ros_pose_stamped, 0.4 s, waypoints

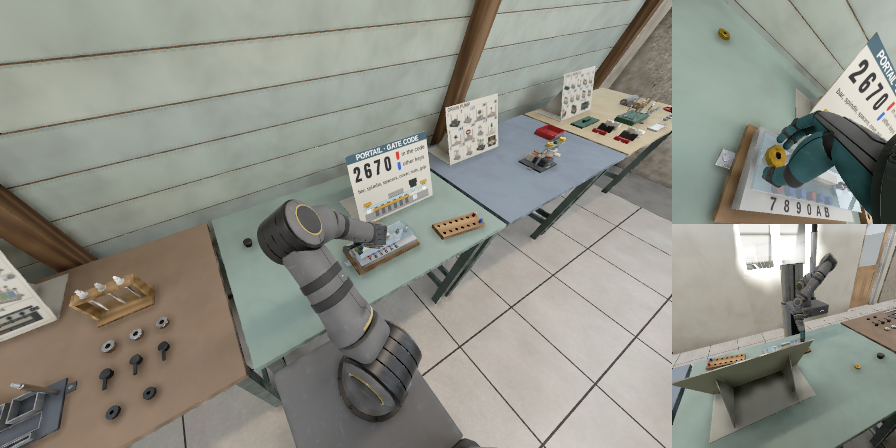R 420 -206 76, -1 0 -100, 93 -37 -1, 36, tips 13 15 104, 20 64 105, 5 64 105. Base. Camera 9 120 762, 59 -33 -74, -49 -87 0
pose: {position: {x: 0.4200, y: -0.2061, z: 0.0755}, orientation: {x: -0.829, y: -0.559, z: 0.004, w: 0.002}}
gripper: {position: 0.0363}
thumb: {thumb_x: 0.0127, thumb_y: 0.0149, thumb_z: 0.1043}
index: {index_x: 0.0197, index_y: 0.0639, index_z: 0.1050}
middle: {middle_x: 0.0052, middle_y: 0.0637, middle_z: 0.1051}
base: {forward: 0.0000, left: 0.0000, turn_left: 0.000}

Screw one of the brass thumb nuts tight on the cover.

pose: {position: {x: 0.4183, y: -0.2055, z: 0.0765}, orientation: {x: -0.418, y: -0.909, z: 0.001, w: 0.002}}
gripper: {position: 0.0359}
thumb: {thumb_x: 0.0125, thumb_y: 0.0146, thumb_z: 0.1043}
index: {index_x: 0.0200, index_y: 0.0642, index_z: 0.1052}
middle: {middle_x: 0.0057, middle_y: 0.0644, middle_z: 0.1052}
base: {forward: 0.0001, left: 0.0001, turn_left: 0.000}
